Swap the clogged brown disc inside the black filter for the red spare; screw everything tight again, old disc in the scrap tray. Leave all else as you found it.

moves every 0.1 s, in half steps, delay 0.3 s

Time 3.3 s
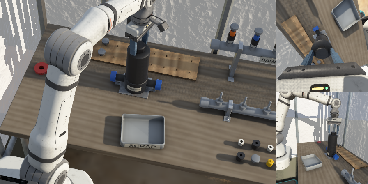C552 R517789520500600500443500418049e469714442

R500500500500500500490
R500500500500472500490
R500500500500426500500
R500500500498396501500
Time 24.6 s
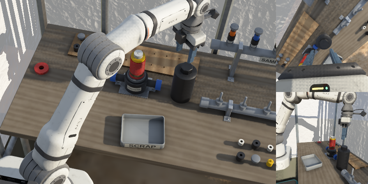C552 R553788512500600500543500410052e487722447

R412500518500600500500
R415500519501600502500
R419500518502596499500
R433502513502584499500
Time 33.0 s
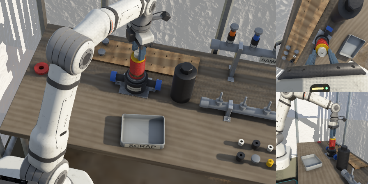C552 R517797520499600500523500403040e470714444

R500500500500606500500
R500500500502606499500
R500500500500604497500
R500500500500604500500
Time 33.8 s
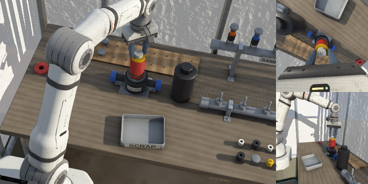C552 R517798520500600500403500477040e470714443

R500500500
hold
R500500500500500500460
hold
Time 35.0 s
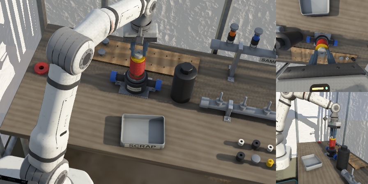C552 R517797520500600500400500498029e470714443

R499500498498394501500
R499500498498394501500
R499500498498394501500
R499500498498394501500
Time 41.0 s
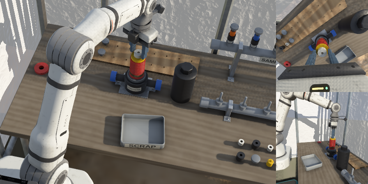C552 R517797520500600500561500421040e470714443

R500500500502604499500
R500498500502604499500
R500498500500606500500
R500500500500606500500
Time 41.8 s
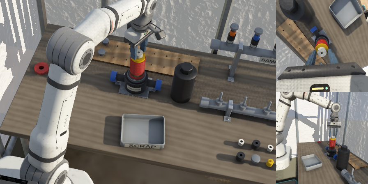C552 R517797520500600500421500439040e470714443

R500500500500536500500
hold
hold
R500498500500500500460
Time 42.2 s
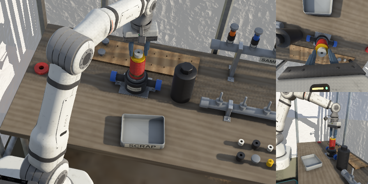C552 R517797520500600500400500498040e470714443

hold
hold
hold
hold
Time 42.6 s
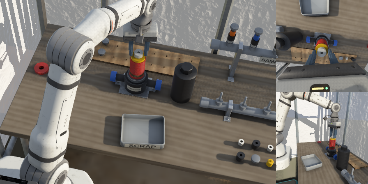C552 R517797520500600500400500499033e470714443

hold
R499500498500490500500
R499500498500452500500
R499500498500414500500
R499500498500396500500
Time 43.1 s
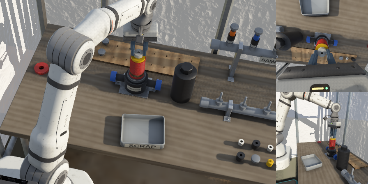C552 R517797520500600500400500498029e470714443

R499500498498394501500
R499500498498396501500
R499500498498396501500
R500500500498394501500
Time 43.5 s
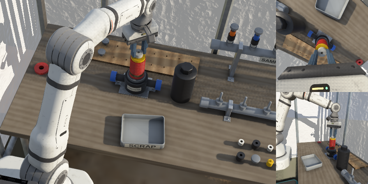C552 R517797520500600500420500440029e470714443

R500500500498394501500
R500500500497394502500
R500500500497394502500
R500500500497394502500
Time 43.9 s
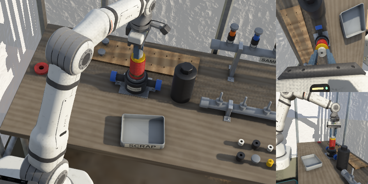C552 R517797520501600501485501401029e470714443

R500500500498396501500
R500500500497396500500
R500500500497394500500
R500500500497394500500
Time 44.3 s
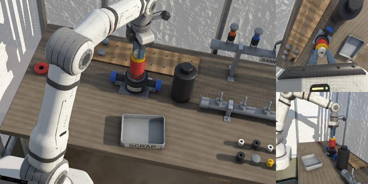C552 R517797520500600501560501420029e470714443

R501500502497394500500
R500500503497394500500
R500500503497396500500
R498500501498396501500
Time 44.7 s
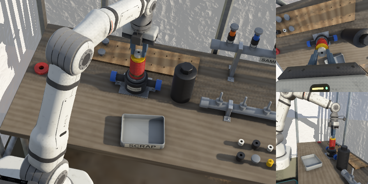C552 R517797519500600501599500486029e470714443

R498500501498394501500
R498500501498394501500
R498500501498394501500
R498500501498394501500
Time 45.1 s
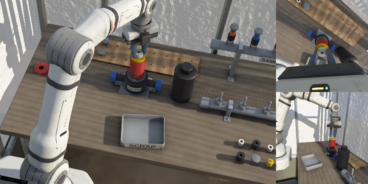C552 R517797520500600500580500559029e470714443

R498500501498394501500
R498500501498396501500
R498500501497396502500
R497500500497394502500
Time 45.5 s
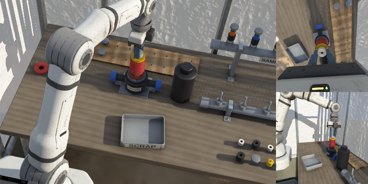C552 R517797520501600501514499599029e470714443

R497500500498404501500
R497500500497442500500
hold
hold
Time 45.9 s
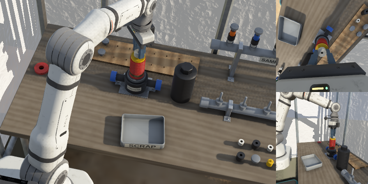C552 R517797520500600501441499581029e470714443

R497500500498500501511
hold
hold
hold
hold
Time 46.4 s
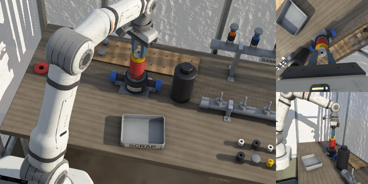C552 R517797520500600501428500569029e470714443

hold
hold
hold
hold
R500500500499528498500
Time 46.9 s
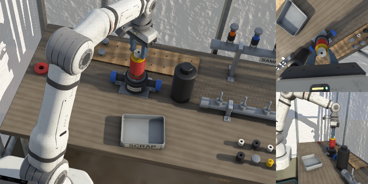C552 R517797520500600500428500570040e470714443

R500500500500570497500
R500500500502596499500
R500498500502604499500
R502500499500606500500
R500500500500606500500
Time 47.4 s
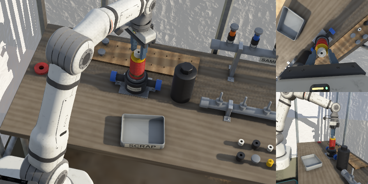C552 R517797520501600500455500589040e470714443

R500500500500606500500
R500498500502604499500
R500498500502604499500
R500498500500606500500
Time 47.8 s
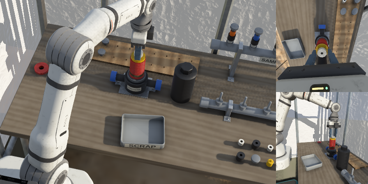C552 R517797520500600500532500595040e470714443

R500500500500606500500
R500500500499604498500
R499500498499604498500
R500500500502606499500
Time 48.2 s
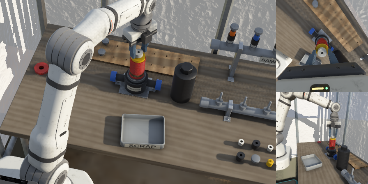C552 R517796520500600500590500545040e470714443

R502500499502606499500
R502498499502604499500
R500500500500578500500
R500500500500536500500
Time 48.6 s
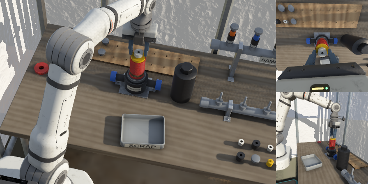C552 R517797520500600500595500468040e470714443

hold
hold
R500500500500500500460
hold
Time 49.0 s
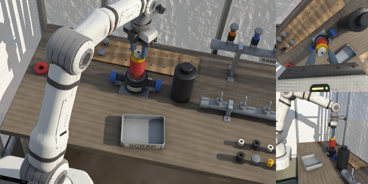C552 R517797520500600500571500430040e470714443

hold
hold
hold
hold
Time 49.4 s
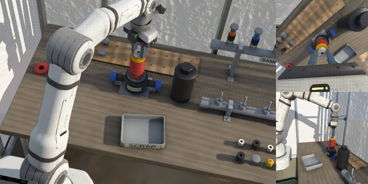C552 R517797520500600500571500430029e470714443

R498498501500490500500
R498498501500454500500
R498498501500418500500
R500498500498402501500
R500498500498400501500
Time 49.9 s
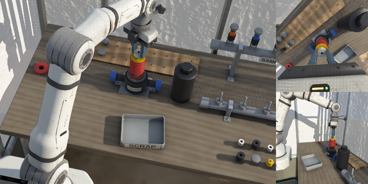C552 R517797520500600500576500435029e470714443

R500498500498400501500
R500498500498400501500
R500498500498400501500
R500498500498400501500
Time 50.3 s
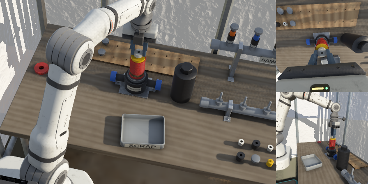C552 R517797520500600500600500501029e470714443

R500498500498400501500
R500498500498400501500
R500498500498400501500
R500498500497400502500
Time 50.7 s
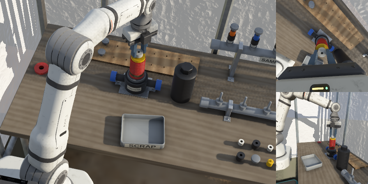C552 R517797520501600500573499569029e470714443

R500498500497400502500
R500498500498400501500
R500498500498400501500
R500498500498410501500
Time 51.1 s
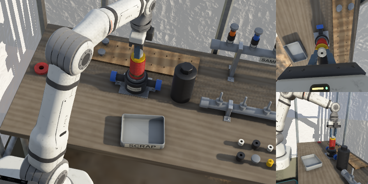C552 R517796520500600501507499600029e470714443

R500496500498446501500
R500492500
R500494500500498500500
hold
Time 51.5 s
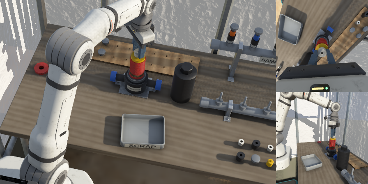C552 R517796520500600500443500582029e470714443

hold
R496478498
R493458493
R477458482
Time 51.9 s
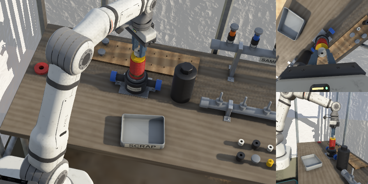C552 R517795520500600500440500580029e470714443

R460472467
R438484451
R422494435
R415508428
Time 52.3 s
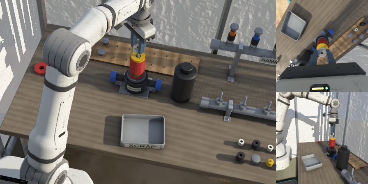C552 R514788517500600500441500580029e466711437

R413522429
R426550440
R442578453
R466602473
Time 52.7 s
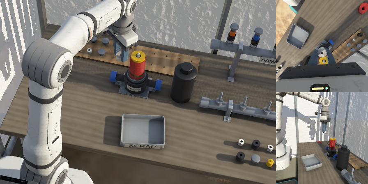C552 R497788503500600500441500580029e454707421

R485614486
R495622496
R499622498
R500608500
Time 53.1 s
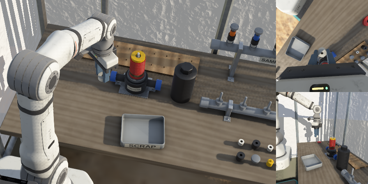C552 R487807494500600500441500581029e453707420

R500590500
R500562500502498499500
R500540500
R499524498
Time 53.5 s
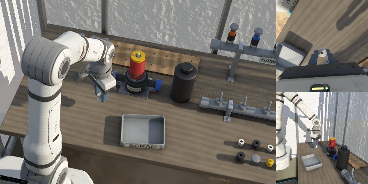C552 R486832494500600500441500581029e460710434

R500516500
hold
hold
R500502500500500500523
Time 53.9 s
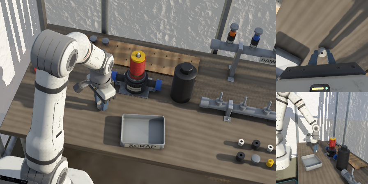C552 R486840494500600500440500580029e462711438

hold
hold
hold
hold
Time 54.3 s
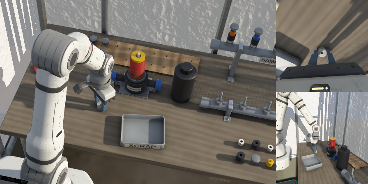C552 R486841494500600500440500580034e462711439

hold
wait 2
R500476500500500500524
R500448500
R502414499
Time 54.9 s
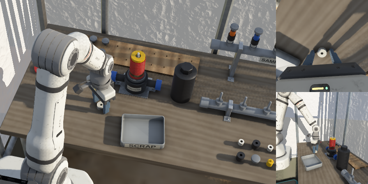C552 R486841494500600500440500580052e462711439

R503390500
R501376502498502501500
R501374502498506501500
R510374507500522500500
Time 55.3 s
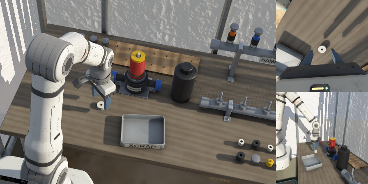C552 R486827494500600501440500580069e456708427

R519380516499542498500
R532406528499572498500
R544436538500596500500
R549468539500606500500
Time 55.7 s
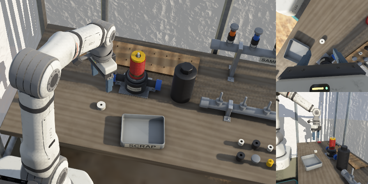C552 R488799495500600501450500586076e452706416

R548490540500608500500
R548500540500606500500
R548502540502606499500
R548502540500608497500
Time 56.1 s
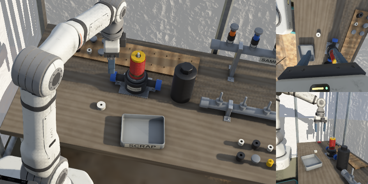C552 R497787502500600500517500599076e456707424

R547500538500606497500
R547500538502602499500
R544502535502598499500
R538514529500584500500
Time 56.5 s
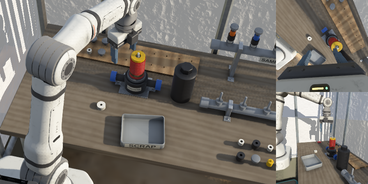C552 R507788511500600500583500556076e463710434

R529532524500568500500
R516556513502540499500
R506574505502516499500
R500584500
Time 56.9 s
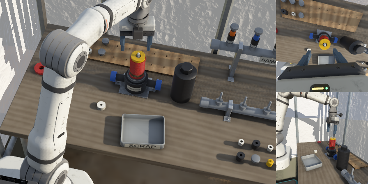C552 R516790518500600500600500493076e469713442

R500584500
R500566500500500500500
R500546500
R499528498
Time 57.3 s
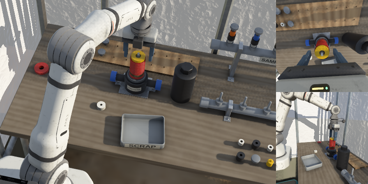C552 R517806520500600500598500480076e472716446

R499518498
hold
R500502500
hold
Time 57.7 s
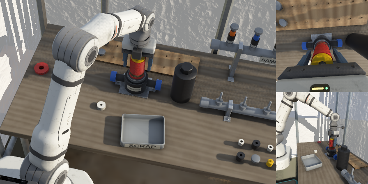C552 R517815520500600500598500480076e473717448

hold
R500498500500500500470
hold
hold
R500500500
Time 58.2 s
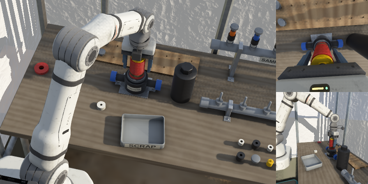C552 R517816520500600500598500480072e473717448

hold
hold
hold
R500500500500500500490
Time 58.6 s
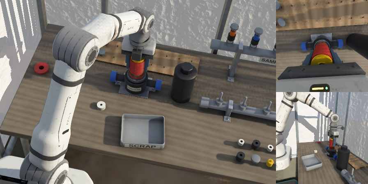C552 R517816520500600500598500480054e473717448

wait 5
R500480500
R500460500
R500446500
R500444500
R500442500
R500440500
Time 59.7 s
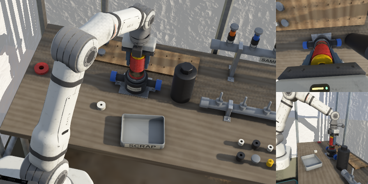C552 R517809520500600500598500480053e472716446

R500442500
R498444501
R490446500
R476450497
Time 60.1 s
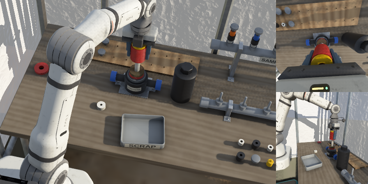C552 R517796520500600500598500480053e470714443

R456468497
R435484495
R411496492
R394500489
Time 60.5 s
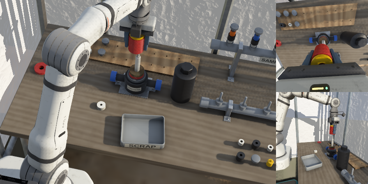C552 R512787519500600500598500480053e466712440

R387514489
R393530490
R413560491
R437586493
